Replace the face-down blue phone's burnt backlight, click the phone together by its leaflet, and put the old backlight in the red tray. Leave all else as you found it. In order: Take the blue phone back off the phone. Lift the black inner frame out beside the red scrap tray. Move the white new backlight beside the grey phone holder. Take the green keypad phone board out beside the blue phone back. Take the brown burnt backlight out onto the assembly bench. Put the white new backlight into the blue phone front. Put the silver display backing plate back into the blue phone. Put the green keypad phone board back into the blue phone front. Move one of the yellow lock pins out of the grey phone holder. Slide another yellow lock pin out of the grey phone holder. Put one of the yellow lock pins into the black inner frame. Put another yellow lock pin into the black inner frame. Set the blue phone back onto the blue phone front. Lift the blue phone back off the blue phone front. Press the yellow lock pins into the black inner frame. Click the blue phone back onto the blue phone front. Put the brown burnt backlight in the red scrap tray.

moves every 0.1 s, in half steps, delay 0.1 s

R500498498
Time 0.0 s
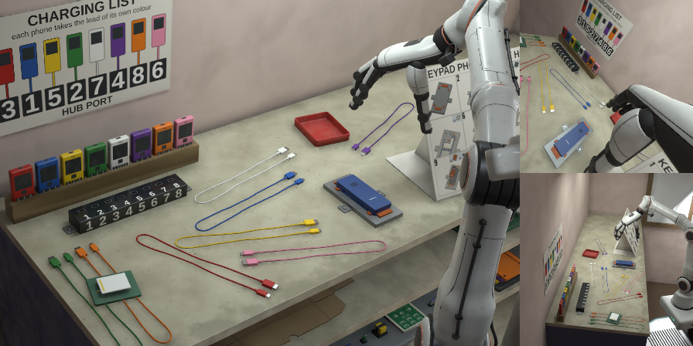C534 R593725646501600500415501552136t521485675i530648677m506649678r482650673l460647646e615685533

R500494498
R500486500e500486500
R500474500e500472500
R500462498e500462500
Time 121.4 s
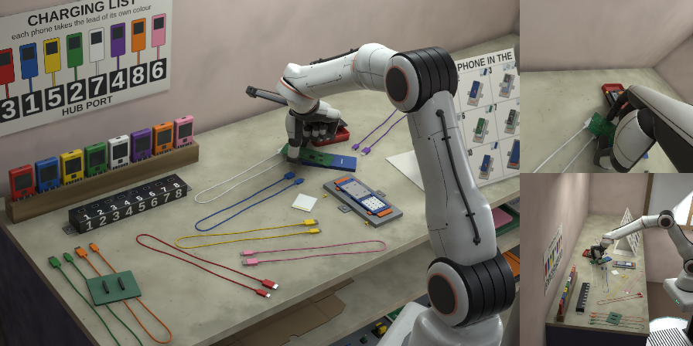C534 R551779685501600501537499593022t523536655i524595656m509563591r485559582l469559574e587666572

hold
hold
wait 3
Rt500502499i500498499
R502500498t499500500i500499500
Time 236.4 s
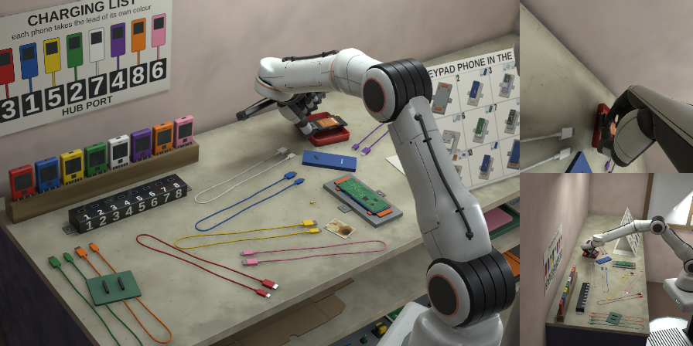C534 R557772703554583514486493599000t524554655i527575657m509562598r486558587l469557578e579676580

hold
hold
hold
hold
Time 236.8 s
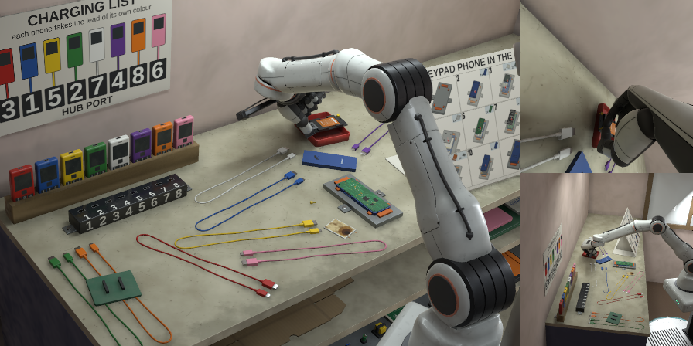C534 R557772703554583514486493599000t524554655i527575657m509562598r486558587l469557578e579676580

hold
hold
R502498498
R502496498
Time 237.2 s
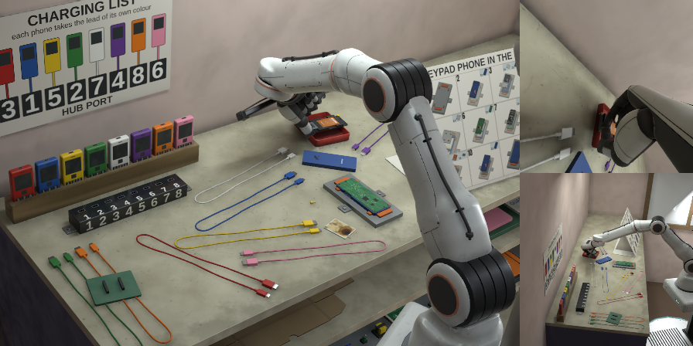C534 R557772703554583514486493599000t524554655i527575657m509562598r486558587l469557578e579676580

R500494498
R498492496
R498492496
hold
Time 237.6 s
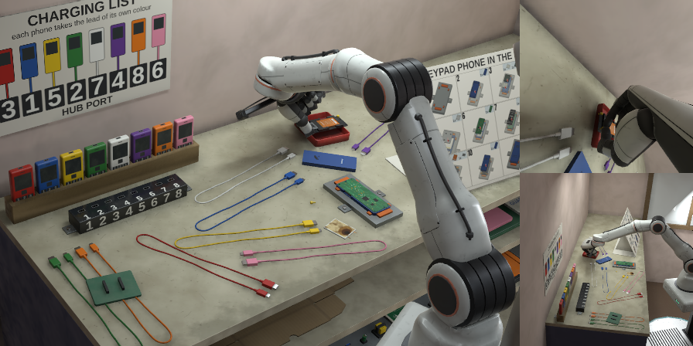C534 R556771702554583513486493599000t524554655i527575657m509562598r486558587l469557578e579676580

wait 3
R502500498
R504502498
hold
hold
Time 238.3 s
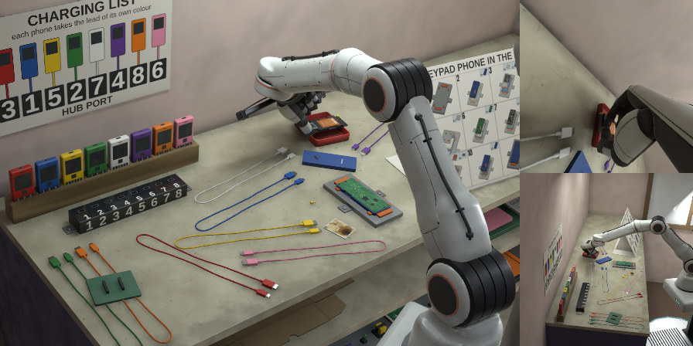C534 R557772702554583513486493599000t524554655i527575657m509562598r486558587l469557578e579676580

hold
hold
hold
R500500498
R500502498
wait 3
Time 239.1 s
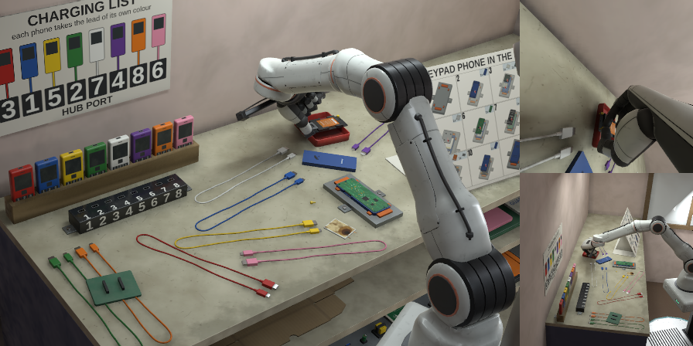C534 R556772702554583514486493599000t524554655i527575657m509562598r486558587l469557578e579676580

hold
hold
hold
hold
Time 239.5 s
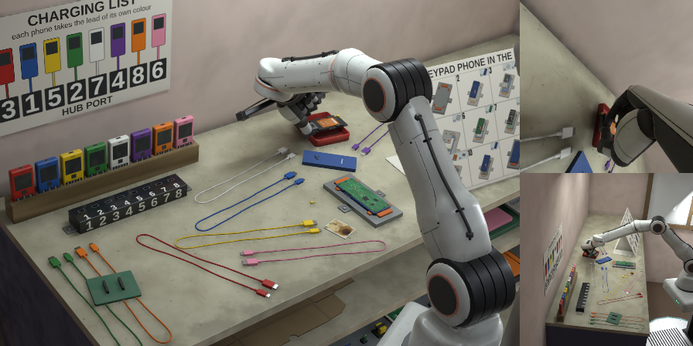C534 R556772702554583514486493599000t524554655i527575657m509562598r486558587l469557578e579676580

hold
hold
R502500498
hold
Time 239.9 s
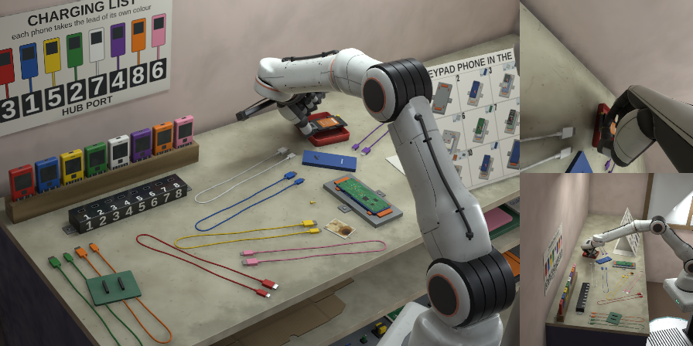C534 R556772702554583514486493599000t524554655i527575657m509562598r486558587l469557578e579676580

R502500498
R502500498
hold
hold
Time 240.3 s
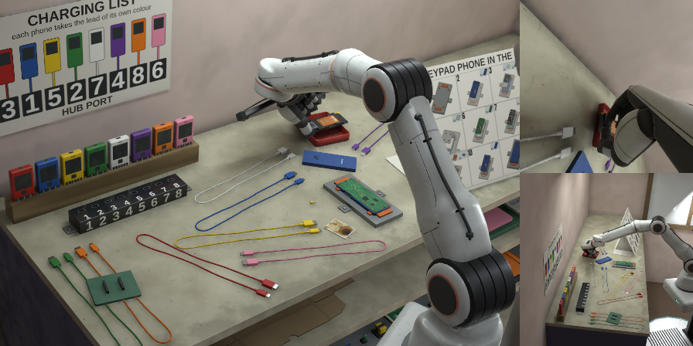C534 R557772702554583513486493599000t524554655i527575657m509562598r486558587l469557578e579676580

hold
hold
hold
hold
R500496498
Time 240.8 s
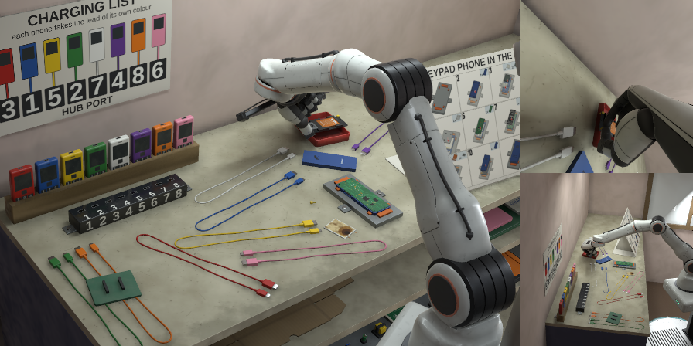C534 R557773702554583513486493599000t524554655i527575657m509562598r486558587l469557578e579676580

hold
hold
hold
R502500498
R502502498
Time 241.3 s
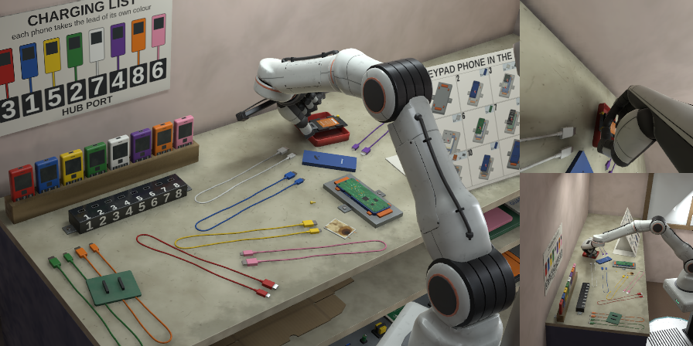C534 R556772702554583514486493599000t524554655i527575657m509562598r486558587l469557578e579676580

hold
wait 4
R500500498
R500502498
hold
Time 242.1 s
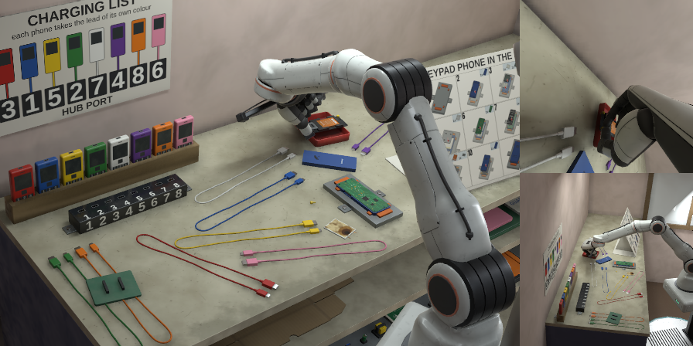C534 R557773702554583513486493599000t524554655i527575657m509562598r486558587l469557578e579676580

hold
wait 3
Rt501502499i500499499
Rt500499500i500499500
R502496498i500501500
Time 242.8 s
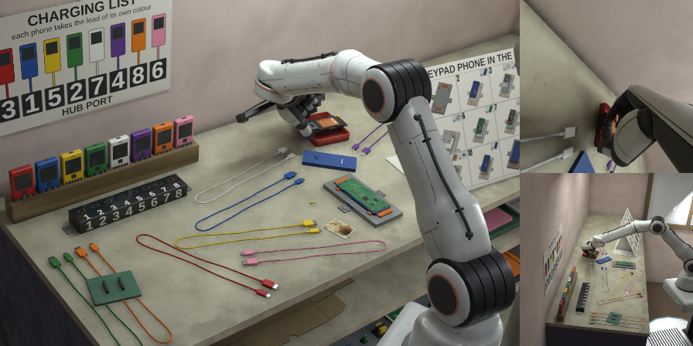C534 R556774702554583513486493599000t525554655i527575657m509562598r486558587l469557578e579676581

Rt500498500i500502500
Rt500496500i499507500m500500502r500500502l500500502
Rt500494500i499509500m500500503r500500503
Rt500497500m500499505l500500502
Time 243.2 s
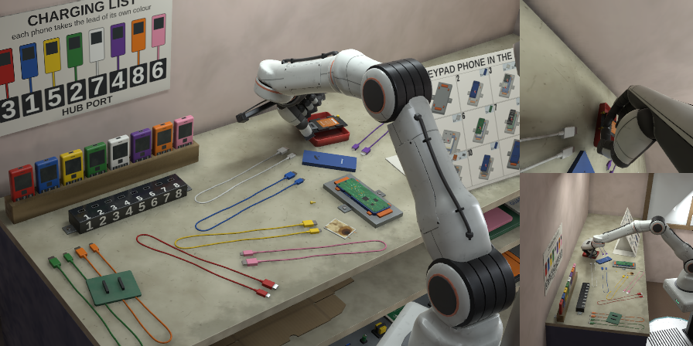C534 R557773702554583514486493599000t525552655i527578657m509562598r486558587l469557578e579676580

Rm500500503r500500503l500500502
Rm500500503r500500503l500500502
Ri499500499m500501503l501500502
Rr500499502l501500502
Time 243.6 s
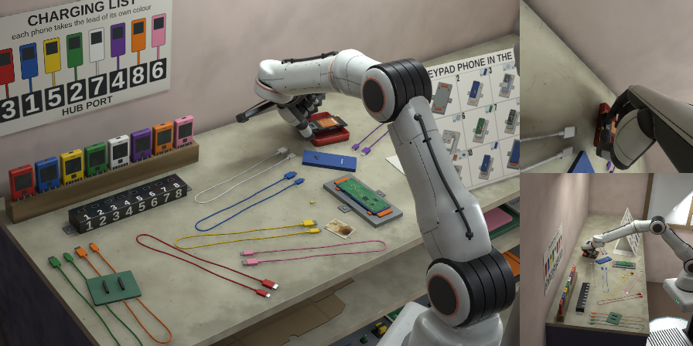C534 R557773702554583513486493599003t524549655i526584657m509561603r486558591l469557581e579676580

hold
Rl500499502
hold
hold
Rl501500500
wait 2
R500484498
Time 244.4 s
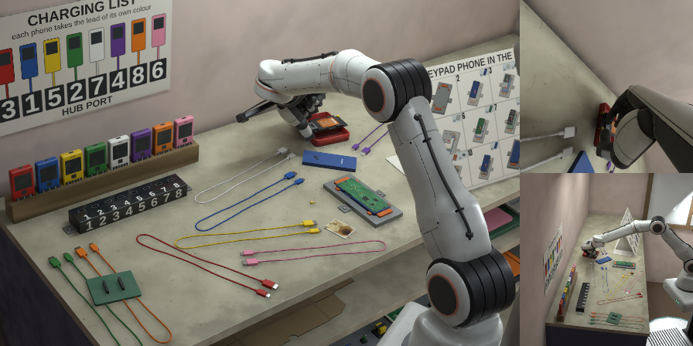C534 R557773702554583514486493599003t524549655i525585656m509562605r486557593l470556584e579676580

R502472496
R503464490498506506500
R507466483497512512500
R509472479497520518500
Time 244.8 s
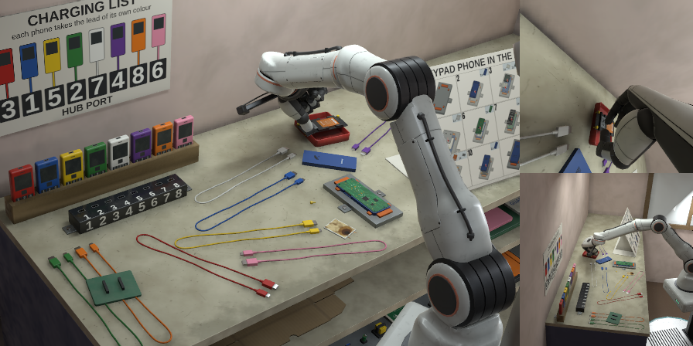C534 R557768701552585511489493599003t524549655i525585656m509562605r486557593l470556584e580674579

R510486477495524520500
R507492485495516514500
hold
hold
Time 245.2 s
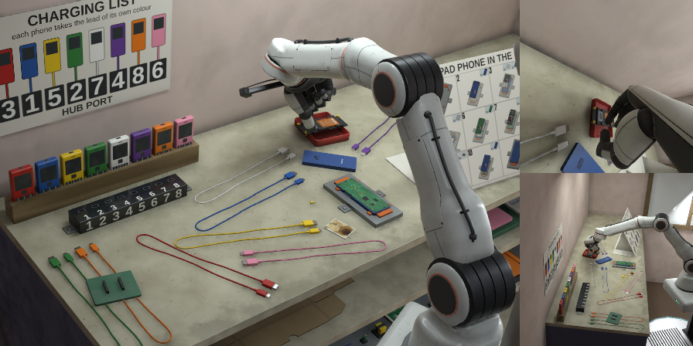C534 R558766697543590503502496600003t524549655i525585656m509562605r486557593l470556584e583671577

hold
R505496486499510510500t500498499i500501500
R510496471495522520500
R511494465497530520500t500499500i500501500
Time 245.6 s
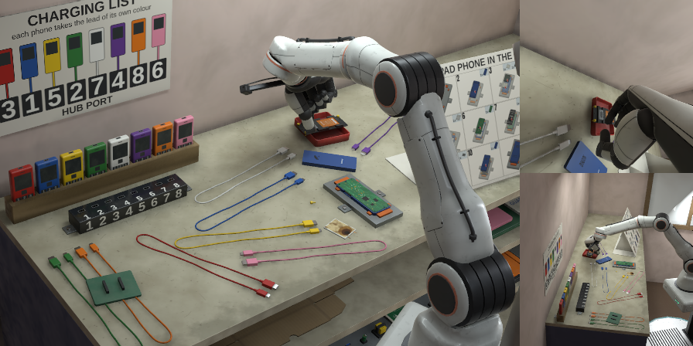C534 R558766695538592500508497600004t524548655i525585656m509562605r486557593l470556584e583671577

R507496463501532516500
R505498460503534514500
R505498458505536510500
R503498458505536508500
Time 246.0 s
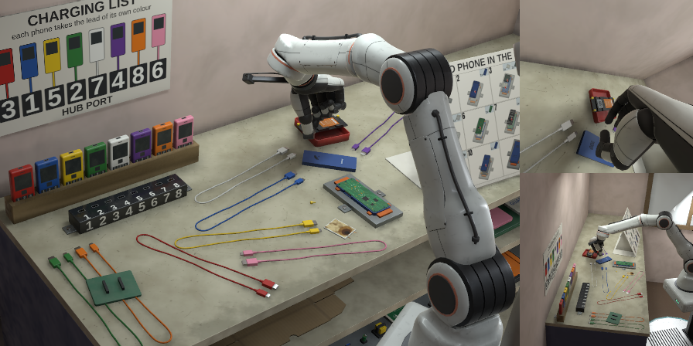C534 R559766687525597494532498595005t524547655i525586656m509562605r486557593l470556584e585667574

R501498456505534508500
R503500454505534508500
R503500454505536508500
R503498454505536508500
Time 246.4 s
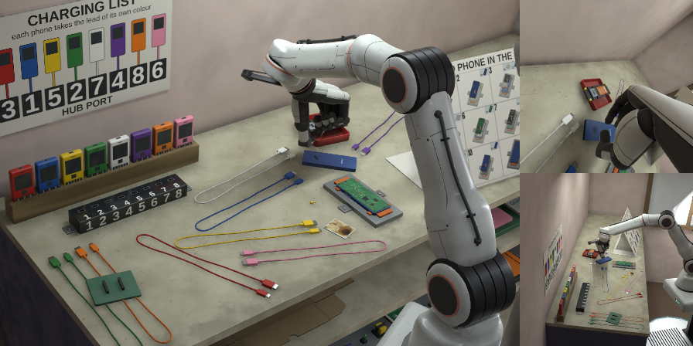C534 R559766677516598493556497583005t524547655i525586656m509562605r486557593l470556584e585665570

R503498454505536508500
R503500456505536508500
R501500456505534508500
R501502454505534508500
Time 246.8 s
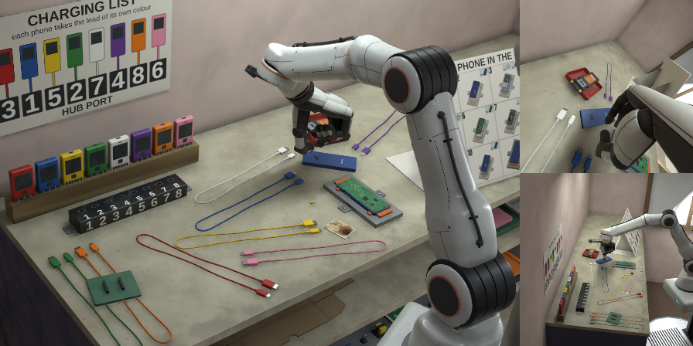C534 R559766668507600495577498564005t524547655i525586656m509562605r486557593l470556584e585663567

R503502456505536508500
R501500464504536504500
R500500472504534500500
R498502476506536498500
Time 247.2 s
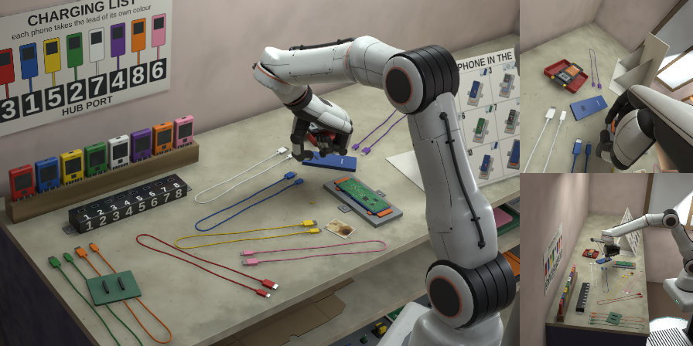C534 R558767660501600499591499541005t524547655i525586656m509562605r486557593l470556584e585661564

R501502480506536498500
R501502480506536498500
R499502480506536498500
R499502480508536497500
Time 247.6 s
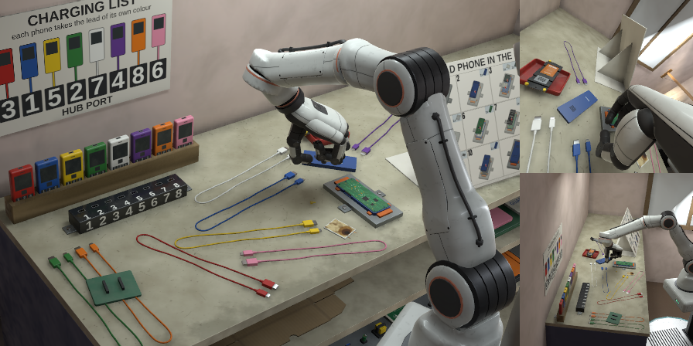C534 R558767655503600505599496514005t524547655i525586656m509562605r486557593l470556584e582664566

R499502480508534497500
R499502480506534500500
R499502480506536500500
R501502480506536498500
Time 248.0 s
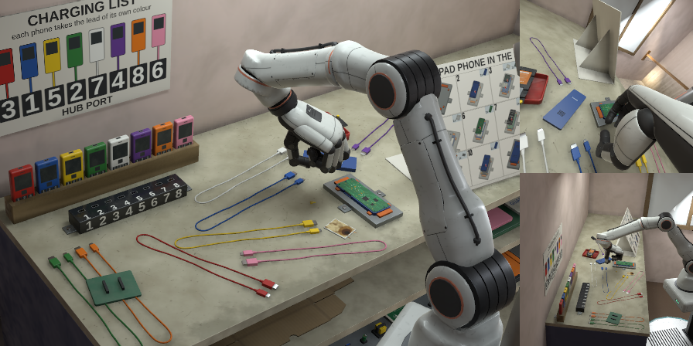C534 R558768652506599510599496487005t524547655i525586656m509562605r486557593l470556584e579666568

R499502480508536497500
R499504480508536499500
R499504482506534500500
R499504482506534500500
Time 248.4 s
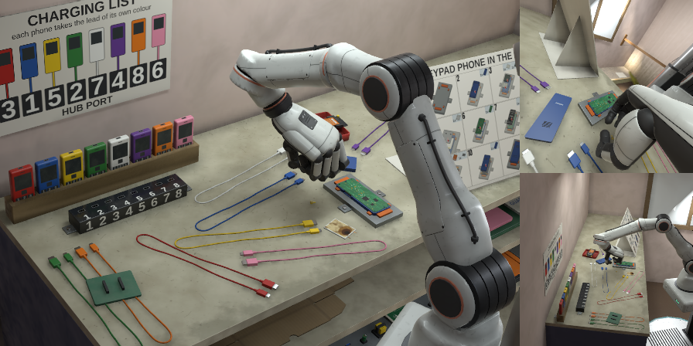C534 R557769648510598514592496460005t524547655i525586656m509562605r486557593l470556584e577669571

R497506482508536499500
R497506484508536499500
R497506484506536498500
R495506484506534496500
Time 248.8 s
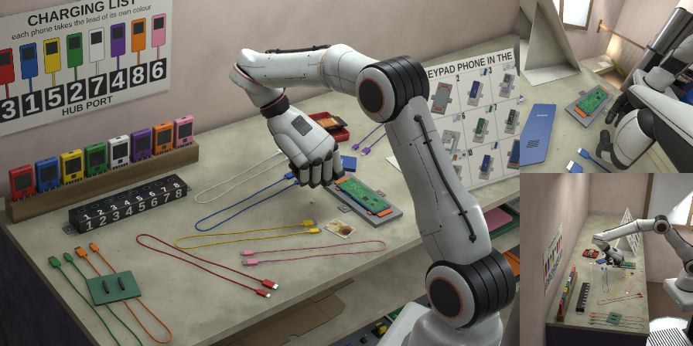C534 R557770644516597517577499436005t524547655i525586656m509562605r486557593l470556584e576672573

R493508484508532493500
R493510484507532489500
R493514482505534488500
R491514485505532488500
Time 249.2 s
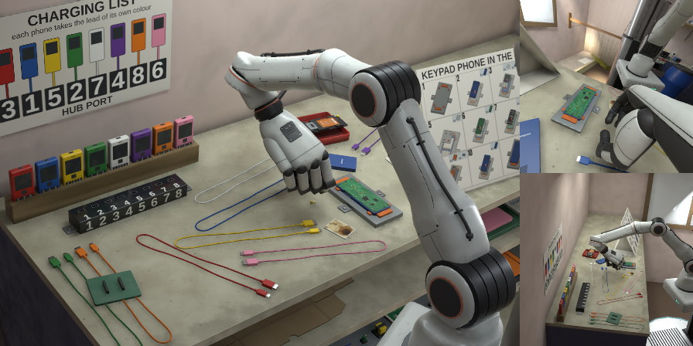C534 R556772641527595517558498418005t524547655i525586656m509562605r486557593l470556584e574676577

R491514487505532488500
R489516489505532488500
R489516489505534488500
R491516489505534488500
